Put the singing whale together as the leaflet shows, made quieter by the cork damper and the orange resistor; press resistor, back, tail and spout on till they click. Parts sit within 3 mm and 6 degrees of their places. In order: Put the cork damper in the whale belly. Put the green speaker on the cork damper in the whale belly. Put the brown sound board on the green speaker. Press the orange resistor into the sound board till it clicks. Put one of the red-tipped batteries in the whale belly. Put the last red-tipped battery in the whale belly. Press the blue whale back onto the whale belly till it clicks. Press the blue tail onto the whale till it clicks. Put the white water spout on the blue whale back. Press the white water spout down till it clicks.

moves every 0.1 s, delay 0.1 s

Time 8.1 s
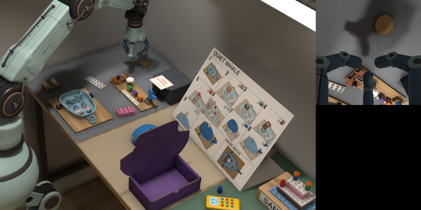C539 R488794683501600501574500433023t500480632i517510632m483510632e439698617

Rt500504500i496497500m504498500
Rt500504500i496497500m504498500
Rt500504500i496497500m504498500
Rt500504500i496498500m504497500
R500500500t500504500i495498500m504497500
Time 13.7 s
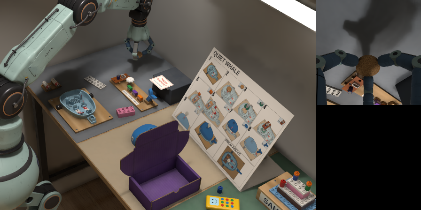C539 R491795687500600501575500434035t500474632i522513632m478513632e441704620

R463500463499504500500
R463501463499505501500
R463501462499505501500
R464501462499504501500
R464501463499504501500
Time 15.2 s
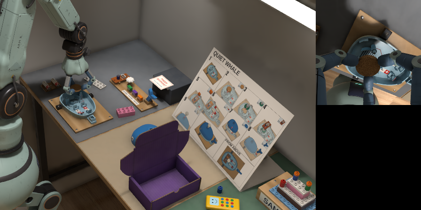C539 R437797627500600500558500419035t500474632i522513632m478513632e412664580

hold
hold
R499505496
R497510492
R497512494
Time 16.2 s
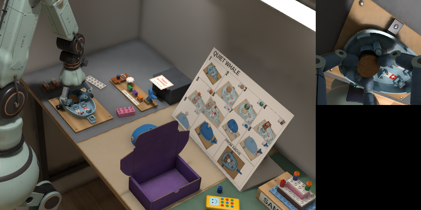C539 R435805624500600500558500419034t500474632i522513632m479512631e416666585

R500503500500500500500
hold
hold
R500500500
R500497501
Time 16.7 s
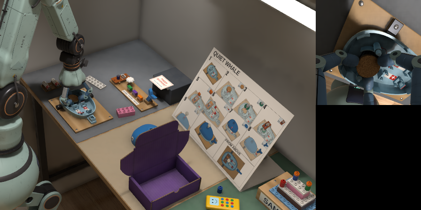C539 R435805624500600501558500419034t500474632i522512632m479512631e416666585

R501497503
R502498506
R502501505
R501502502
R500502500
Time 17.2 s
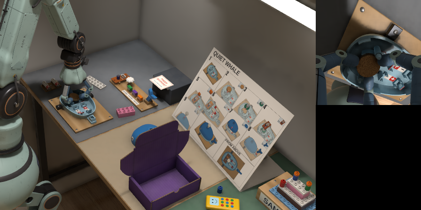C539 R436805626500600500558500419034t500475632i522512632m479513632e416666586

hold
R500501500
Ri494496496m503497499
hold
hold
Rt500501499i497498498m502499499
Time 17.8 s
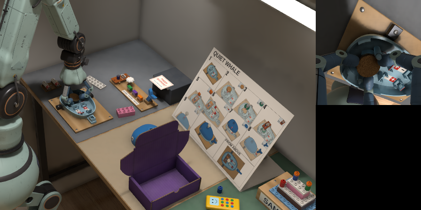C539 R436805626500600500558500419034t500475632i522513632m479512632e416666586

Rt500500501i500499500m501500500
Rt500498500i502501500m498501500
Rt500495500i504502500m496502500
Rt500494500i505503500m496502499
hold
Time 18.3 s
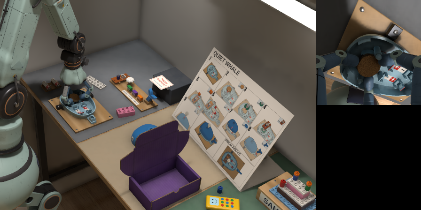C539 R436805626500600500558500419037t500474631i523513632m477514632e416666586

Rt500496501i502501500
Rm499501500
R500498500t500496502
R500494500
R500489499t500499501
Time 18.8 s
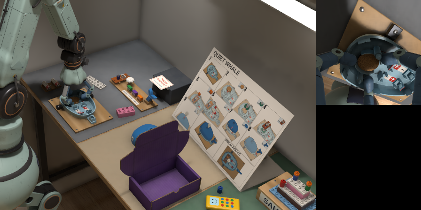C539 R436805625500600500558500419045t500469632i527515632m474515632e416666585

R501483497t500501500m499500501
R507481489
R515481476m499500501
R522485464
R526493458
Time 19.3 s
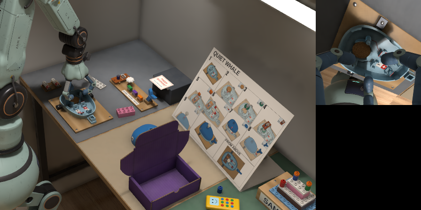C539 R440796620500600501558500419046t500468632i527515632m473516632e411663576

R528499456
R528501457
R528501455
R528500455
R528500456
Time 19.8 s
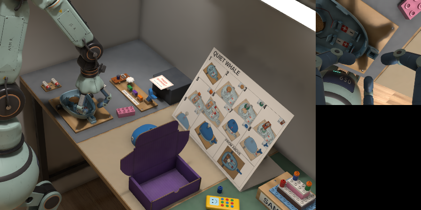C539 R456794597500600501558501419047t500468632i527515632m473516633e409661571

R528501456
R529501456
R528500456
R529500455
R529501455
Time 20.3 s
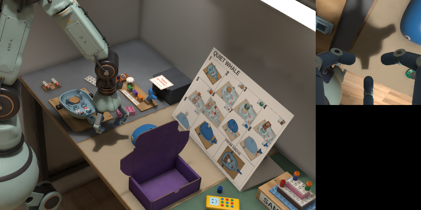C539 R472794573500600501558501418047t500468632i527515632m473516633e416663570

R528501456499501500500
R528500456
R524503463
R518510473
R510511485
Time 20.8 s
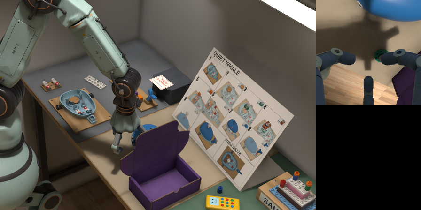C539 R488794550499600501557501418047t500468632i527515632m473516633e430667565

R504505494
hold
R500500500
hold
R502507497t500504500i496498500m504497500
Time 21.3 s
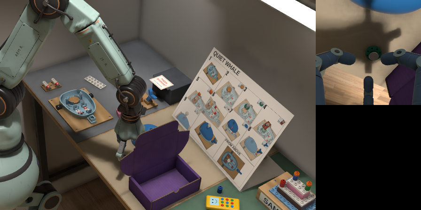C539 R490797546500600500557500418047t500468632i527515632m473516633e434669563

R505518492
R506524491i496498500m504497500
R503523495i499500500m501500500
R500517499t500504499i497498498m503498498
R500511500t500503500i498499500m501500500
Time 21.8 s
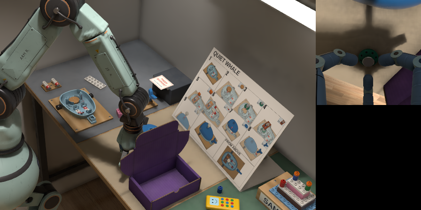C539 R492806543499600500557500418038t500472632i523513632m477513633e442674561

R500507500t500501499i498498499m503499499
R500504500t500502499i495497498m505497498
R500502500t500500501i499500500m501499500
R500501500t500502500i497499499m503498499
Rt500499501i503502502m497502502
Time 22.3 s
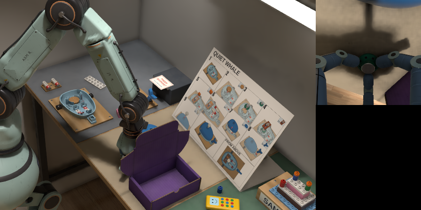C539 R492810543500600500557500418029t500476631i519511631m481511631e444676560

hold
hold
Rt500506501i497498501m504498501
Rt500506500
Ri496497500
Rt500504500i495497500m505497500
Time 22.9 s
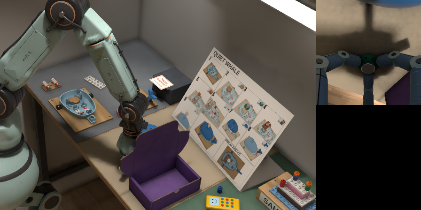C539 R492810543500600500557500418027t500479633i519511633m481511633e444676560

Ri495497500m505497500
Rt500503500
Rt500498499i495497499m505497499
Rt500500499i499499499m502499499
Rt500503498i496498497m504498497
Rt500506497i494497496m506497496
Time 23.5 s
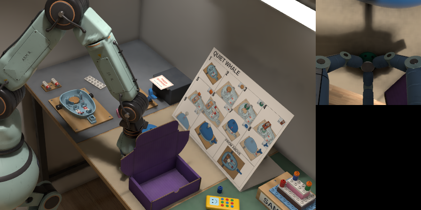C539 R493810543500600500557500418019t500480633i515508633m486507633e444675560

Rt500507496i492496495m508496495
Rt500506497m507496496
R500499500i493496496
R500495500
R500491500
R499489500
R498482503
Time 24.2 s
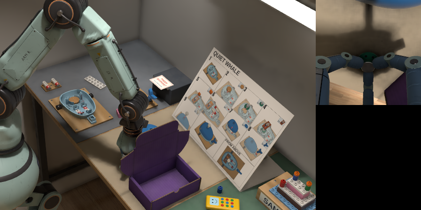C539 R492808543500600500557500418017t500482632i514508632m487507632e443675561

R494472509
R487469520
R479475532
R475485540
R473493543
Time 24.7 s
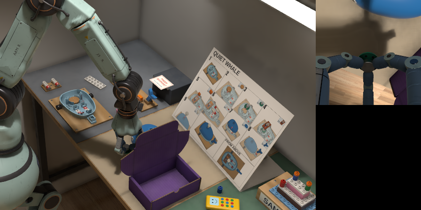C539 R487795551500600500557500418017t500482632i514508632m487507632e428667565

R472498544
R472500544
R472500544
R472500544
R472501544
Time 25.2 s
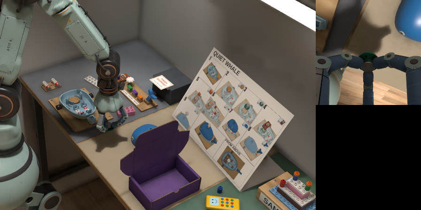C539 R470793575500600499557499418017t500482632i514508632m487507632e414662570

R473501544
R473500544
R472500544
R472500545
R472500546
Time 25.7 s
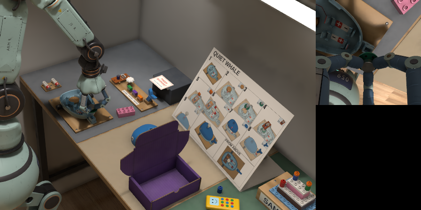C539 R454793599501600499557499418017t500482632i514508632m487507632e407661570

R472501545
R473501544i494495496m506496496
R477505538
R484512526
R491512515
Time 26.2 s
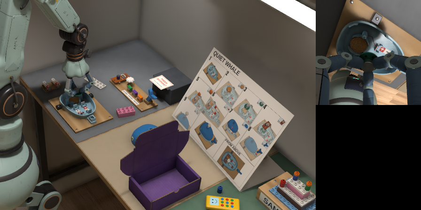C539 R438793622501600499557499418017t500482632i515508632m487507632e409662575

R497506507
hold
hold
R500505498
R500511497
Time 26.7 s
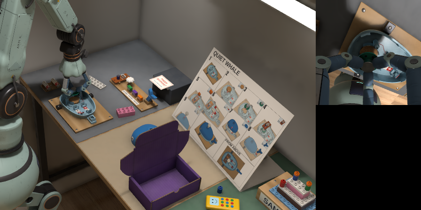C539 R436797626500600500557500418017t500482632i515508632m487507632e411663579

R500514498
R500514500
R500511500
R500507500
R500504500
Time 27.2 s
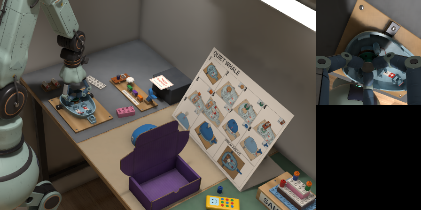C539 R436803625500600500557500418017t500482632i515508632m487507632e415666584

R500503500
hold
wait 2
Rt500503498i497497498m503498498
Rt500499500i499500500m501500500
Rt500498500i502501500m498501500
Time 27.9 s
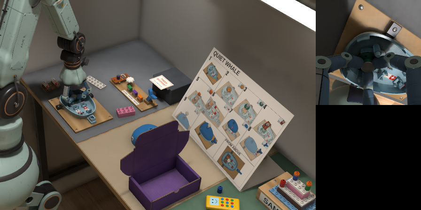C539 R436805625500600500557500418017t500482632i515508632m487507632e415666585

Rt500496500i504502500m496502500
Rt500493500i506504500m492505500
Ri506504500
Rt500497500i504503500
hold
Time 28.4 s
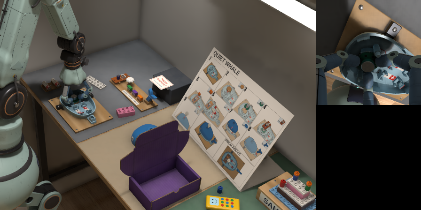C539 R436805625500600500557500418031t500475633i520511632m480511632e415666585

Rt500501500
hold
R500498500
R500493500
R500488500
R500485500
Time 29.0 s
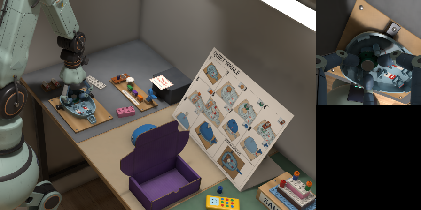C539 R436803625500600500557500418034t500475633i522513632m478513633e415665584

R504481504500497500500
R511476510500493500500
R519476517500485500500
R525482522500475500500
R529489525499467500500
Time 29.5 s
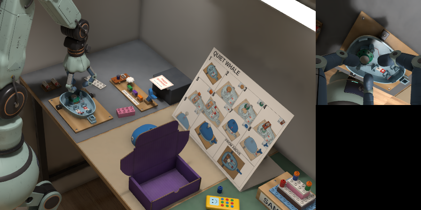C539 R440792629500600501567500426034t500475633i522513632m478513633e411663578

R531495528500463500500
R531498528500461500500
R531499528500460499500
R531500528501460499500
R531500527501459500500
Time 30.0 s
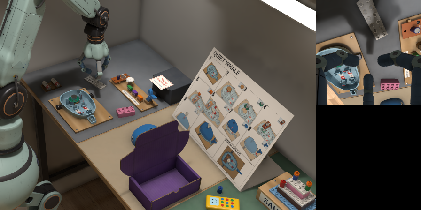C539 R457789645500600499599500487034t500475633i522513632m478513633e420669589

R530500527500461500500
R529500526500464499500
R525500523501471499500
R519499517501482500500
R512499510500491500500
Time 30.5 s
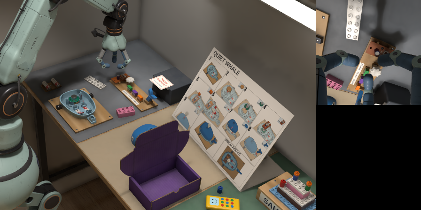C539 R472789660500600500585500552034t500475633i522513632m478513633e428678600

R505500504500496499500
R501501501
R500500500
hold
Rt500498502i502501502m498501502
Rt500486510i512507510m488507510
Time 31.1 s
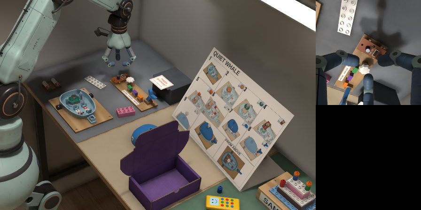C539 R475789662500600500580500560034t500475633i522513632m478513633e430680602

Rt500465516i530517516m470517516
Rt500453512i540523512m460523512
Rt500457503i536521504m463521504
Ri523514498m477514498
Rt500489498
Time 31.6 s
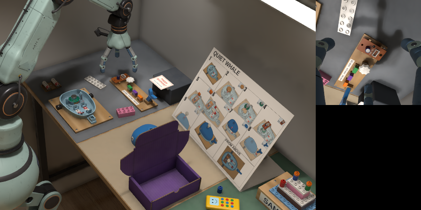C539 R475789662500600500580500560133t500424648i564537648m436537648e430680602

Rm496502499
hold
Rt500507501i494496500m505497500
Rt500518504i484491504m514492504
Rt500540507i474484506m527485506
Rt500540505i474485504m527485504
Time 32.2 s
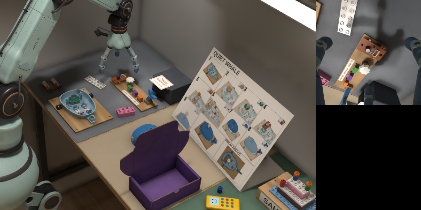C539 R475789662500600500580500560126t500430649i561535648m437536649e430680602

Rt500534501i474485501m527485502
Rt500520497i474485497m526485497
Rt500512496i477487495m522487496
Rt500511494m516491495
Rt500507496
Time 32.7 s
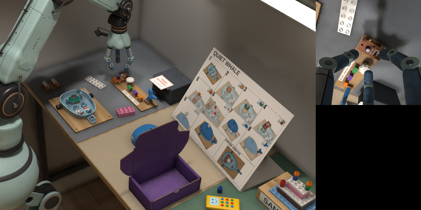C539 R475789662500600500580500560038t500473650i523513648m477514649e430680602

Rm503498498
hold
hold
R500513500500501501500t500501500m501499500
R500525499500503501500
R500526499
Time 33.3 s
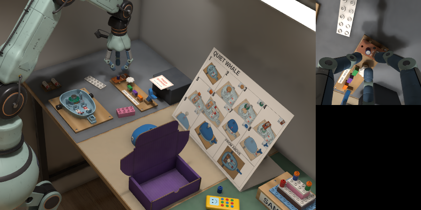C539 R475793662499600500581501559026t500479647i518511647m482511647e431681603

R500521500
R500514500
R500509500
R500505500
R500503500
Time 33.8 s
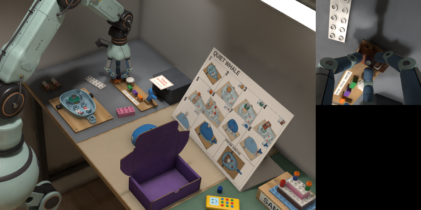C539 R475802662499600500582501557025t500480647i518511647m483510647e434685606

hold
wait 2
Rt500505500i496497500m504497500
hold
Rt500505500i496497500m505497500
Rt500505500i495498500m505498500
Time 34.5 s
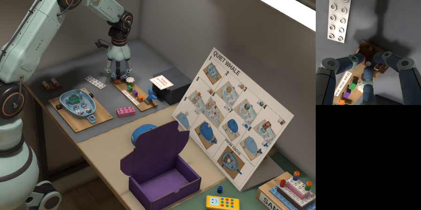C539 R475802662500600500582500557019t500483647i516509647m485508647e434685607

Rt500505500i495498500m505498500
Rt500505500i495498500m505497500
Rt500501499i499499499m501499499
Rt500505497i494496496m506496496
Rt500509495i489493493m511493493
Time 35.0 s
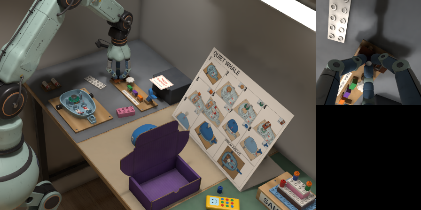C539 R475802662500600500582500557010t500488648i512507647m489507648e434685606

Rt500512494i486492492m514491491
R500498500
R500495500
R500491500
R500489500
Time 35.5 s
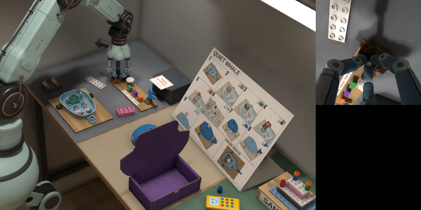C539 R475801662500600500582500557008t500489646i511506646m490506646e434684606

R496484497
R489477491
R479478482
R469486473
R463494468
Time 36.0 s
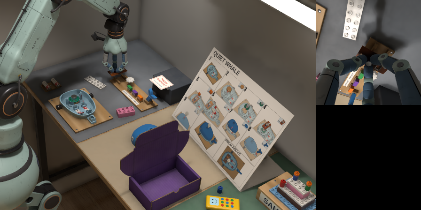C539 R470791658500600500582500557008t500489646i511506646m490506646e428677600

R460498466
R460500466
R461501466
R461501466
R462500467
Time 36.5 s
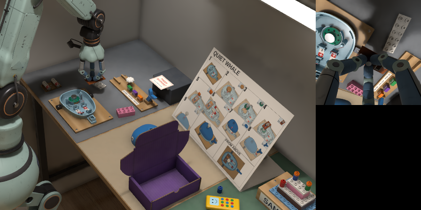C539 R450790639500600500582500557008t500489646i511506646m490506646e416666585

R466500471
R473501477
R483501485
R493500494
hold
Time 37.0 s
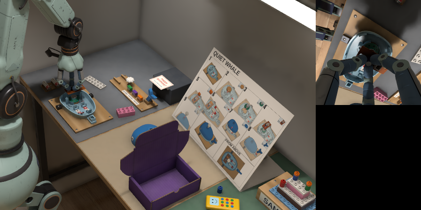C539 R434790624500600500582500557008t500489646i511506646m490506646e407661572

hold
R500500500
R500501500499500500500
R500504500497499500500
R500509500497498500500
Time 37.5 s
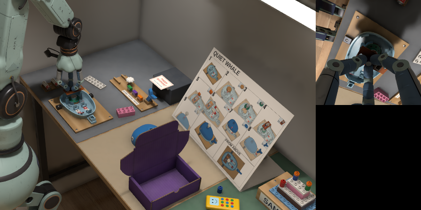C539 R434790624500600499582501557008t500489646i511506646m490506646e407661572

R500513500
R499512500
R500509500
R500505500
R500503500
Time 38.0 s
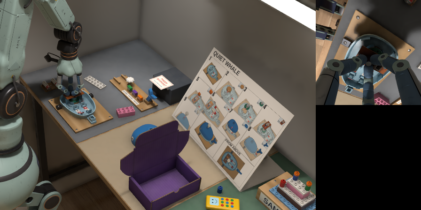C539 R433796624500600497581502559008t500489646i511506646m490506646e410663578

R500502500
hold
hold
hold
Rt500506497i494496496m507496496
Rt500501500i499500500m501500500
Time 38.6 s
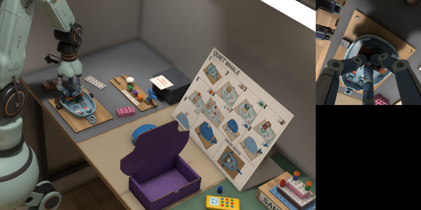C539 R433797624500600497581502559008t500489646i511506646m490506646e411663579

Rt500498500i502501500m498501500
Rt500496500i503502500m496502500
Rt500490499i508504499m492504499
Ri508504500
Rt500494500i505503500m495503500
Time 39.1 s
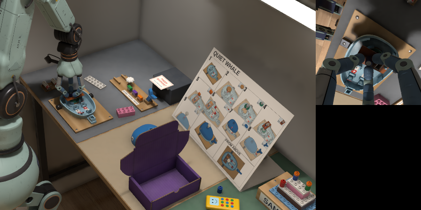C539 R433797624500600497581502559020t500482646i516509646m485509646e411663579

hold
R500498500
R500493500
R501489500500499500500
R502488500500498500500
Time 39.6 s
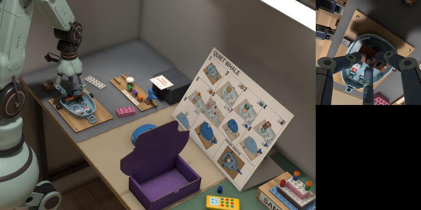C539 R433794624500600497581502559028t500478646i519511646m481511646e410663577

R507489501499492500500
R514492501499484500500
R521496502498474500500
R526498502498465501500
R528499502497460501500
